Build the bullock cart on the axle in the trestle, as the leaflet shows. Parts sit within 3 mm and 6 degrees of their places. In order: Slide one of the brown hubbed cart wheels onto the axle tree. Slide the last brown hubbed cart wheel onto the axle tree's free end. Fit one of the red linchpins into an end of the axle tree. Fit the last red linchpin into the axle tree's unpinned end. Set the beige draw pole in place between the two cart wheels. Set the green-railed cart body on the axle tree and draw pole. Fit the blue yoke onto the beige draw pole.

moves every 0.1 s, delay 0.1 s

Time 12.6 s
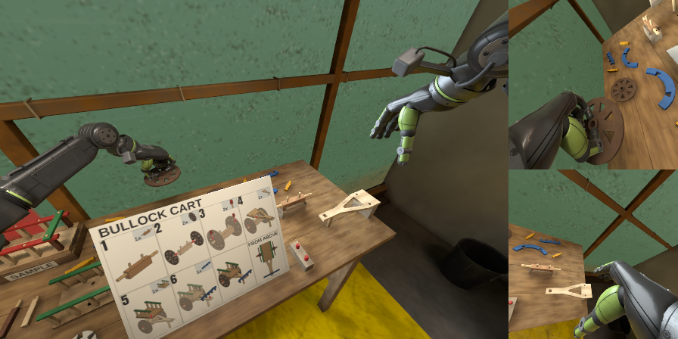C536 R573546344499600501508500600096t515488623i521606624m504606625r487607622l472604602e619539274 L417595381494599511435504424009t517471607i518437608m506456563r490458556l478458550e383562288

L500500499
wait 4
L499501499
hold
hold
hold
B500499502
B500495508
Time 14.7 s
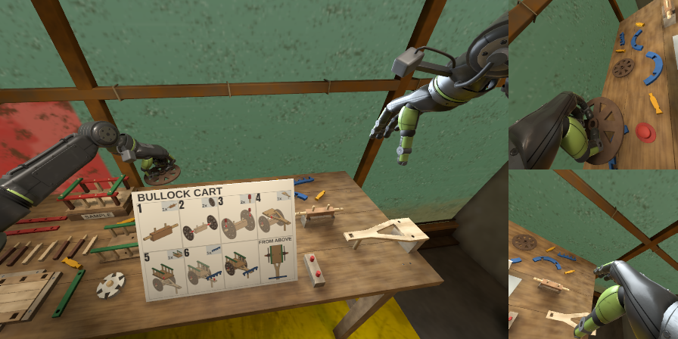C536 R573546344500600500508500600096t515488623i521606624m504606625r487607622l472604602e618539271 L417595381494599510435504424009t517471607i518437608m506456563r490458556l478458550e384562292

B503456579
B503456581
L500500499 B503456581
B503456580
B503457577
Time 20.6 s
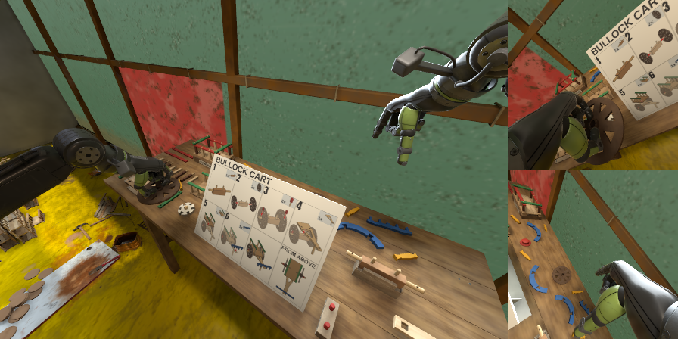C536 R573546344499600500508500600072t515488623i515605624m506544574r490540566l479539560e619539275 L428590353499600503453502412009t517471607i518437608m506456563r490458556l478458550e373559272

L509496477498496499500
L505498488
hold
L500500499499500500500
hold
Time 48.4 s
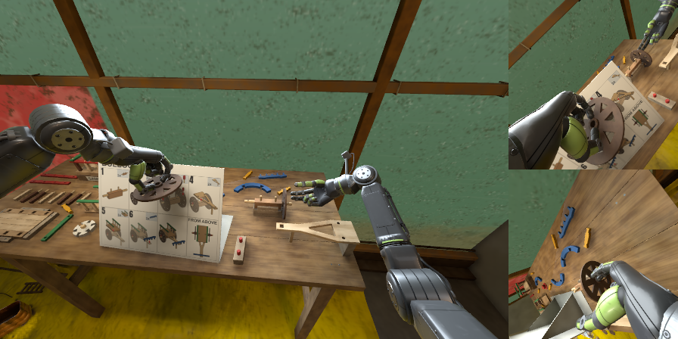C536 R536608374400505498504590543078t515500625i523592625m506594625r490540566l479539560e581601289 L437577343504600495461498408010t517470607i519437609m506455563r490457556l478458550e374555274

R499488489517493498500t500512500i500488500m500488500 L549507489489494490500
R498488488517493498500t500512500i500488500m500488500 L549509488489494490500
R498488488517493498500t500510500i500488500m500488500 L549511489490494490500
R499489488517493498500t500509500i500493500m500489500 L548512489490494489500t502488494e518506522
R499489488517492498500t500508500i500495500m500495500 L549512489489494489500e518505521
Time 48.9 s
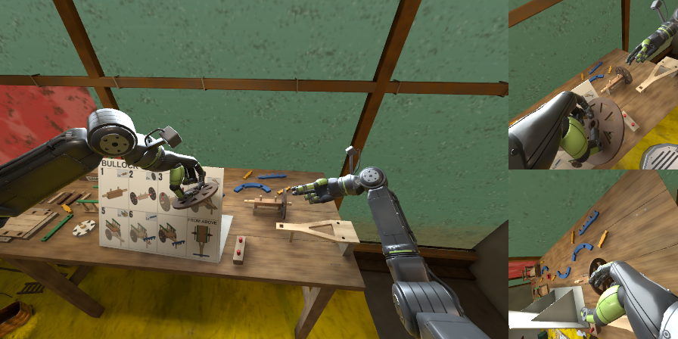C536 R535602368402511487499573568042t515517625i524574625m506575625r490540566l479539560e583605285 L463580338524595478470486406010t517470607i519437609m506455563r490457556l478458550e383558288

R498489488517492499500t500503500i500497500m500497500 L548512489489494489500
R498488488517493499500i500499500 L548513489489494490500
R498489488516493498500t500505499i500497500m500496499r500500499l500501499 L548514488490494490500
R498488488516493498500t500502500i500499500m500499500r500501500l500501500 L548513488490494489500
R498489488517493498500 L543512489491494490500
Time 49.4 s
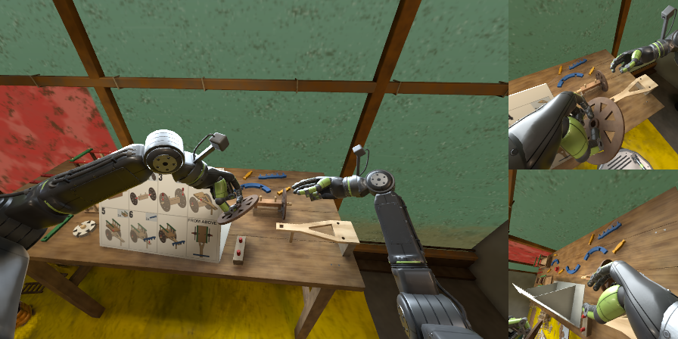C536 R535597362404520478491548587030t515524624i524569625m506568625r490540566l479539559e584608281 L491587332545582464476472407010t518471607i519437609m506455563r490457556l478458550e394563300

R498489487517492498500m500502500r500500501 L534509492493496494500
R497489487517492498500m500501500 L524506494497498497500
R497489487517493498500 L512503496499499498500
R497489487516493499500
R497488487516493498500
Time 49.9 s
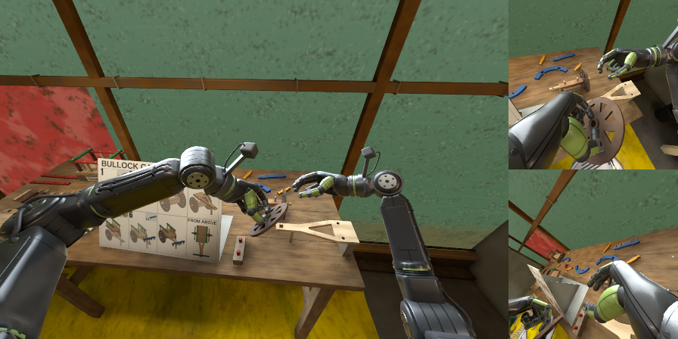C536 R533591355409531474479519596028t515525625i524568625m506568625r490540566l479540560e585610278 L507591328555573459479465409010t518471607i519437609m506455563r490457556l478458550e404569305

R498488487517492498500
R498489487517492498500
R497489487516493498500
R497489487516493498500
R497489487517492499500
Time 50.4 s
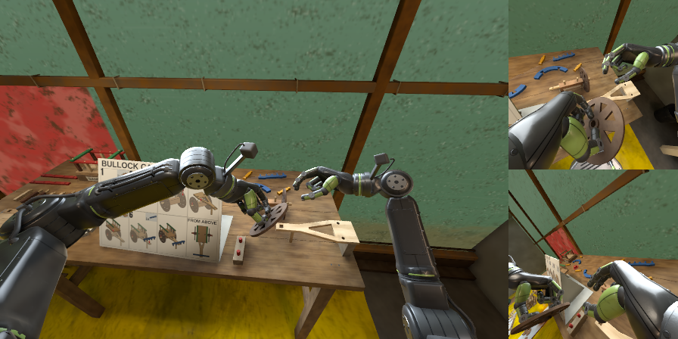C536 R532585349414543473466490594028t515525625i524568625m506568625r490540567l479540560e585611277 L507591328555572459479465409010t518471607i519437609m506455563r490457556l478458550e404569305

R497490486517492499500
R497489486517493498500
R497489486516493498500
R497489486516493498500
R497490486517493498500
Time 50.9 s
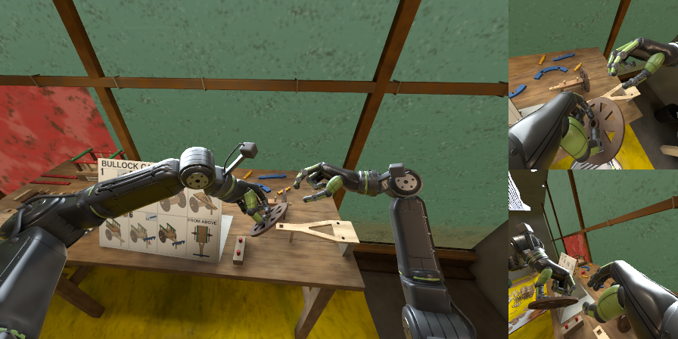C536 R531580342419554477453464580028t515525625i524568625m506568625r490540567l479540560e585612276 L507591328555572459479465409010t518471607i519437609m506455563r490457556l478458550e404569305

R497490486517492498500
R496490486516492498500
R496490486516493498500
R496491487516493499500
R496492487514494499500
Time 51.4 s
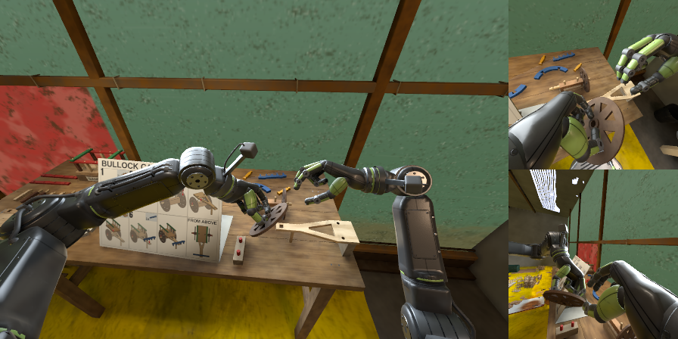C536 R530575335424563485442444558028t515525625i524568625m506568625r490540567l479540560e585611277 L507591328555572459479465409010t518471607i519437609m506455563r490457556l478458550e404569305

R496494488510496499500
R496496489506497499500
R497498493
hold
hold
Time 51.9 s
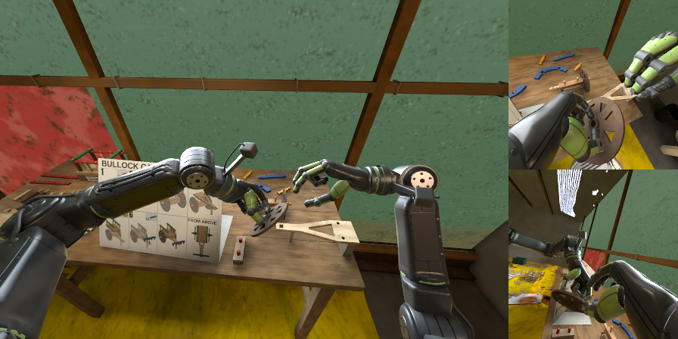C536 R528572330426566490437436544028t515525625i524568625m506568625r490540567l479540560e584612277 L507591328555572459479465409010t518471607i519437609m506455563r490457556l478458550e404569305

hold
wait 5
R492507497
R485514495500500501500
R481517494
R479518495
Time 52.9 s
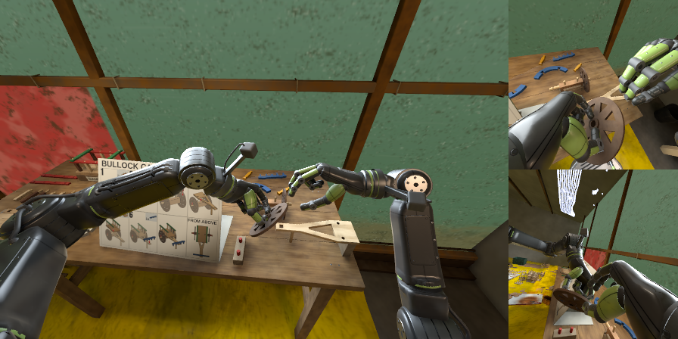C536 R525575329425566490437436544028t515525625i524568625m506568625r490540567l479540560e582614275 L507591328555572459479465409010t518471607i519437609m506455563r490457556l478458550e404569305

R479518496
R481517497
R485514498
R489509498
R495505498
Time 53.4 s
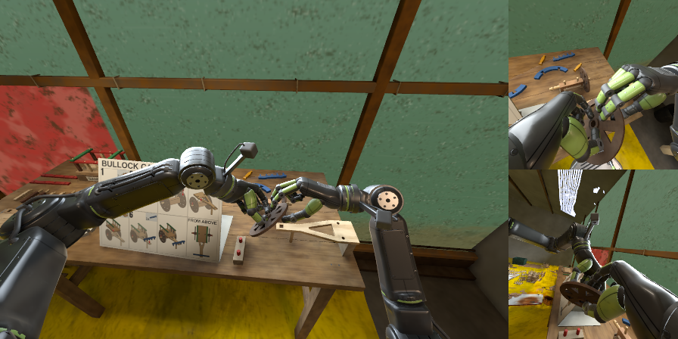C536 R515584328425566490437436544028t515525625i524568625m506568625r490540567l479540560e577619270 L507591328555572459479465409010t518471607i519437609m506455563r490457556l478458550e404569305

hold
R500500499
hold
Rt500506500i500495500m500495500
hold
Rt500506500i500495500m500495500
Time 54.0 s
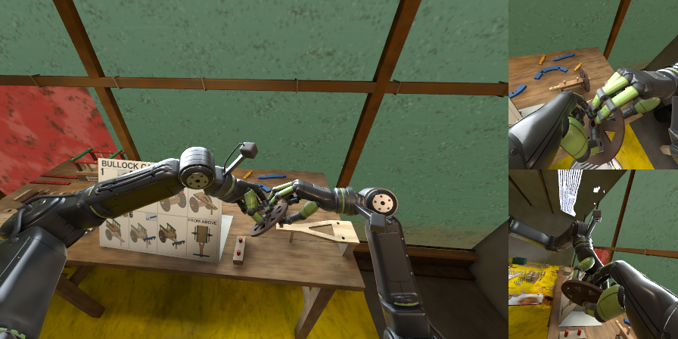C536 R513585328425566490438436544023t515528625i524566625m506566625r490540567l479540560e576620270 L507591328555572459479465409010t518471607i519437609m506455563r490457556l478458550e404569305

Rt500505500i500495500m500495500
Rt500505500i500495500m500495500
Rt500505500i500495500m500495500
Rt500505500i500495500m500495500
Rt500505500i500494500m500495500
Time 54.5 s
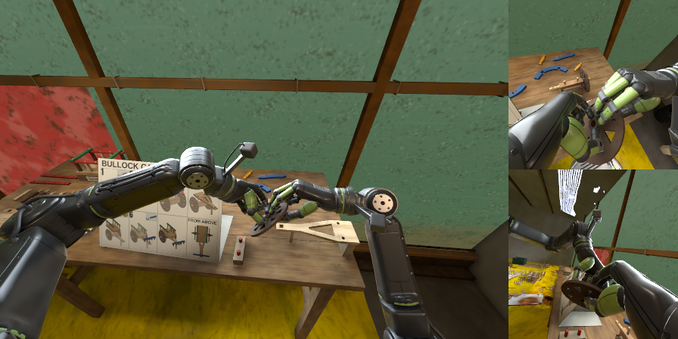C536 R513585328425566490438436544007t515536625i524558626m506558625r490540567l479540560e576620270 L507591328555572459479465409010t518471607i519437609m506455563r490457556l478458550e404569305

Rt500505500i500494500m500495500
Rt500502499i500498499m500499499
Rt501512495i499495497m499496497r500500498l500500499
Rt502522491i498491496m499492495r500500497l500500497
Rt503527488i497488495m499488494r500500497l501500497
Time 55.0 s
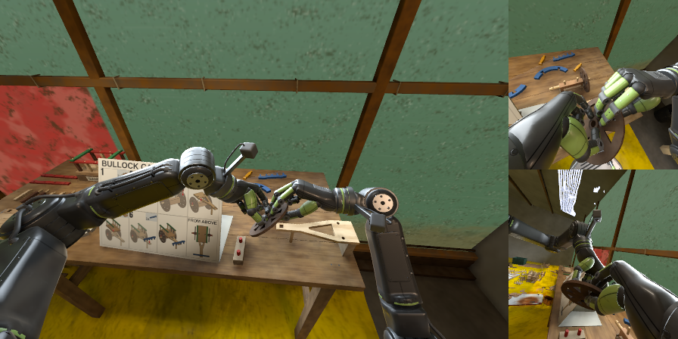C536 R513585328425566490437436544002t515538624i524555625m506555625r490540565l478540559e576620270 L507591328555572459479465409010t518471607i519437609m506455563r490457556l478458550e404569305

Rt503525489i497487495r500500497
Rr500500497l501501498
Rr500500497l500500498
Rr500500497l500500498
Rr500500497l500500498 Lt501491496i501510494
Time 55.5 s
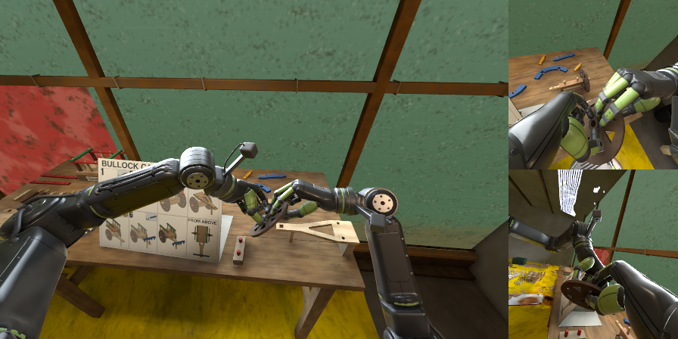C536 R513585328425565490438436544000t515539624i525554625m506555625r490540561l479540555e576620270 L507591328555572459479465409010t518471607i519437609m506455563r490457556l478458550e404569305

Lt500497499i500504498
Rr500501497l500501498 Lt500501500i500499500
Lt500504501i500497500
Lt500506501i500494500
Rr500501499l500501499 Lt499509500i499490500m500501505r500502504l500502504
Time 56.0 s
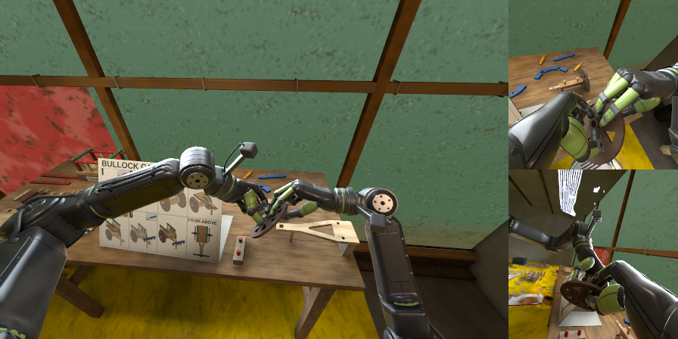C536 R513585328425566490438436544000t515539624i525554625m506555625r490541557l478541552e576620270 L507591328555572459479465409013t518473608i518435608m506455563r490457556l478458550e404569305

Lt499505499i499493500m500502507r500501503l500501503
Li499497499m500502507r500502507l501502506
Ri496487494r499502499 Lt499499499m500500506r500500504l500501503
Lm500500504r500500504
Lm500500503r500500502l500500502
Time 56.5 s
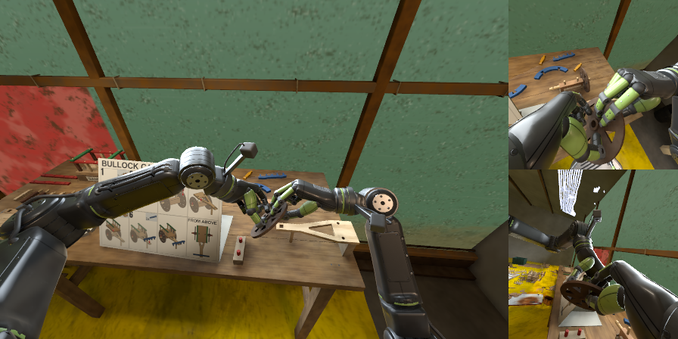C536 R513585328425566490438436544000t515539624i525554625m506555625r490542556l478542551e576620270 L507591328555572459479465409022t517479607i517428608m506457572r490459563l478461556e404569305

Lr500500502
hold
L499499500r500501501l501500502
L495494503r500501501
L488488507
L481482511
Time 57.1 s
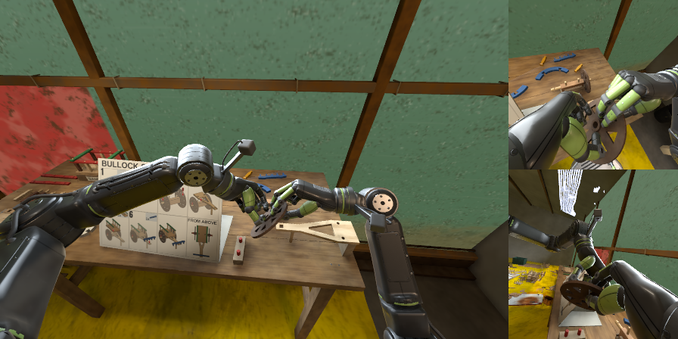C536 R513585328425566490438436544000t515539624i525554625m506555625r490543556l478542551e576620270 L506589329556572459479465409021t516478606i517428608m506457574r490460565l479461559e403568305

L475479514502500502500
L467481512506503505500e482482490
L459488508509506509500e479485486
L454492506511506511500e478488483
L453493505512506512500
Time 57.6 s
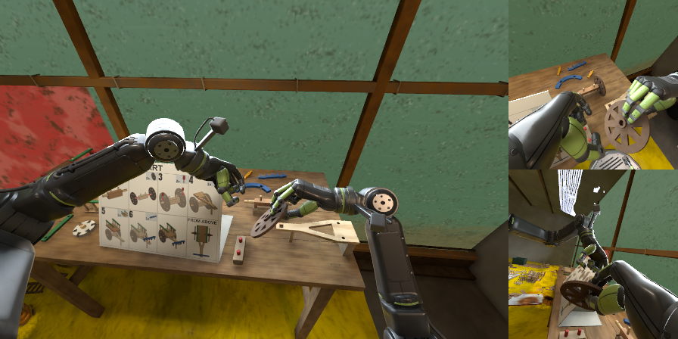C536 R513585328425566490438436544000t515539624i525554625m506555625r490543556l478542551e576620270 L488580336546581464477472407021t516478606i517428608m506457574r490460566l479461559e395561300

L454494505512507512500
L454493506512507511500
L454495506511507511500
L454495505511507512500
L454494505512506512500
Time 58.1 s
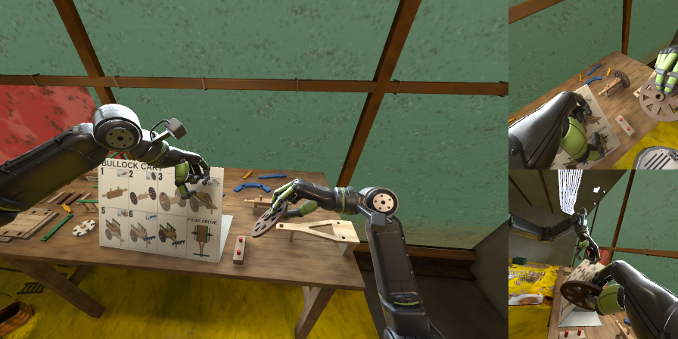C536 R513584328425566490438436544000t515539624i525554625m506555625r490543556l478542551e576620270 L462577340524595479469487406021t516478606i517428608m506457574r490460566l479461559e384557289

L454495505512506511500
L455495505511507511500
L457495504511506511500
L465496504508504508500
L476497502505503505500
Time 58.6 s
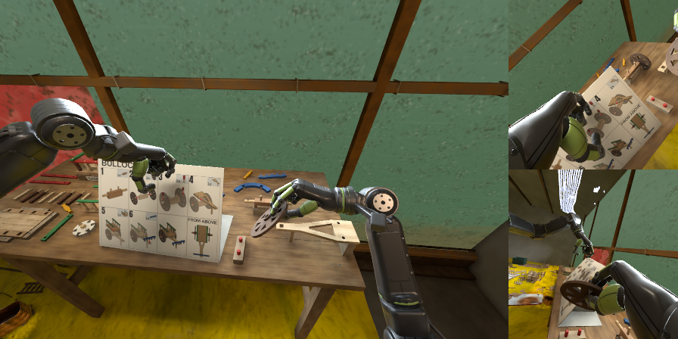C536 R513584328425566490437436544000t515539624i525554625m506555625r490543556l478542551e576620270 L436574343503600498460499408021t516478606i517428608m506457574r490460566l479461559e375555275

L488498501
Rt504525489
hold
hold
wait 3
R501500501501500499500
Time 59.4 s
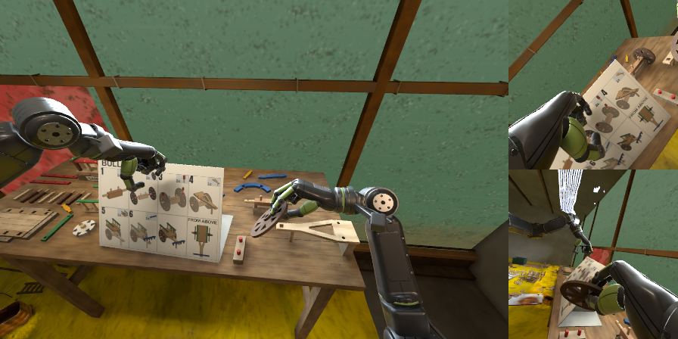C536 R513584328425566490437436544000t515539624i525554625m506555625r490543556l478542551e576620270 L431574344500600501459501409021t516478606i517428608m506457574r490460566l479461559e373555271

R500499512503500496500
R499498525505499492500
R495497537507497488500
R491498545509497486500
R486499547510497485500e497461539
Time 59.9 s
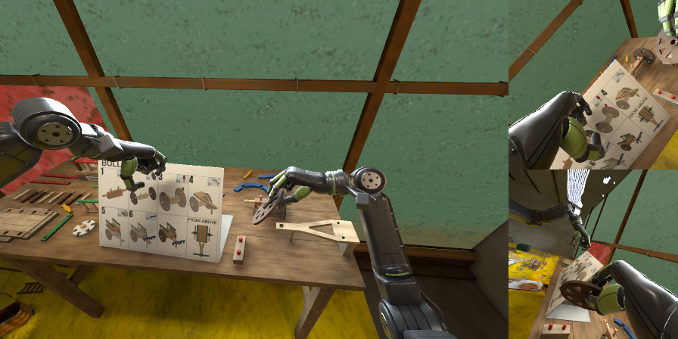C536 R512584341435576494428441537000t515539624i525554625m506555625r490543556l478542551e576613280 L431574344500600501459501409021t516478606i517428608m506457574r490460566l479461559e373555271

R483501546510497484500e496458536 L500500499
R482503545511498484500t505525489i496486494e494456533
R479506545511498485500e485459529
R477510543511498485500
R474514540511497484500
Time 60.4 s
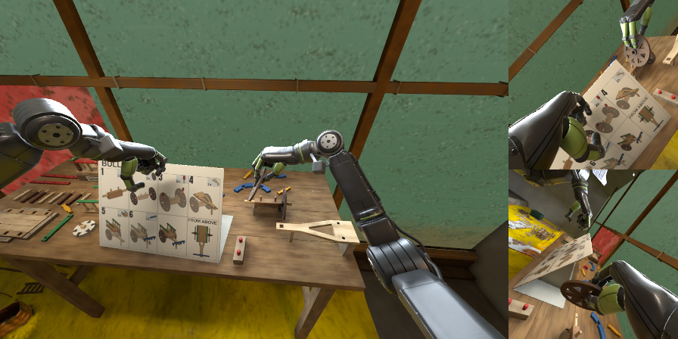C536 R503587366460591506412459523000t516539624i525554625m506555625r490543556l478542551e572590299 L431574344500600501459501409021t516478606i517428608m506457574r490460566l479461559e373555271

R473519536511497484500
R471525530511497484500e465470513
R472533519511497485500e474480507
R475539508511497485500e483490503
R481541495510498485500e498502499
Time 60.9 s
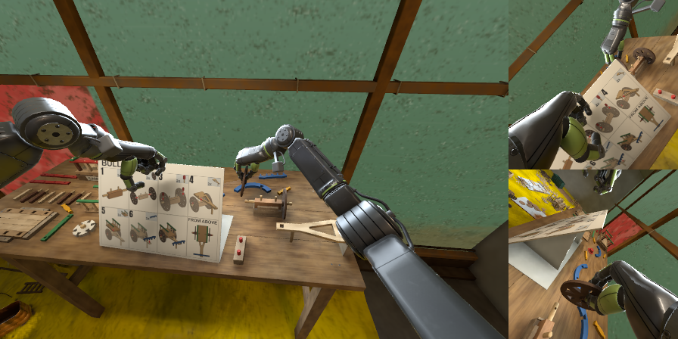C536 R489601383487597522402484512000t516539624i525554625m506555625r490543556l478542551e555573307 L431574344500600501459501409021t516478606i517428608m506457574r490460566l479461559e373555271

R486540485509498487500e508510498
R492533482506498492500e511515496
R496522485503499496500e508513496
R499510491
hold
